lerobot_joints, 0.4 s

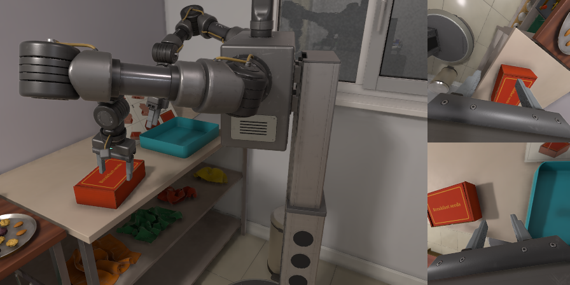R joints 111 36 -125 123 -50 -11 -8, 497 -210 175, 26 17 -95, 2 -98 -17, 50. L joints 105 37 -114 130 -61 -10 90, 446 195 173, 17 -17 -97, 98 1 17, 76. Torso joints 822. Base. Camera -32 982 649, 20 -89 -40, -98 -22 -1
{"right_j1.pos": 111.0, "right_j2.pos": 35.8, "right_j3.pos": -125.1, "right_j4.pos": 123.3, "right_j5.pos": -50.4, "right_j6.pos": -11.1, "right_j7.pos": -7.7, "right_grip.pos": 46, "left_j1.pos": 104.9, "left_j2.pos": 36.6, "left_j3.pos": -114.1, "left_j4.pos": 130.0, "left_j5.pos": -61.3, "left_j6.pos": -10.5, "left_j7.pos": 89.8, "left_grip.pos": 69, "t1.pos": 822.0, "forward.pos": 0.0, "left.pos": 0.0, "turn_left.pos": 0.0}

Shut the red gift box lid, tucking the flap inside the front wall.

{"done": true}
